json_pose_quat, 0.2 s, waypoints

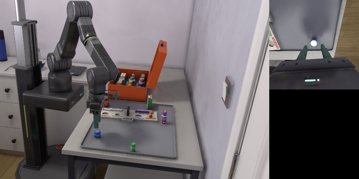R 452 -419 911, 1 1 -100, 18 -98 0, 47. Camera 800 -1412 1511, -17 91 -38, 98 21 6
{"arm": {"position": [0.452, -0.419, 0.911], "rotation": [0.003, -0.996, -0.088, -0.005], "gripper": 0.047}}

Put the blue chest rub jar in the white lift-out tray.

{"arm": {"position": [0.451, -0.420, 0.899], "rotation": [0.001, -0.996, -0.088, -0.004]}}
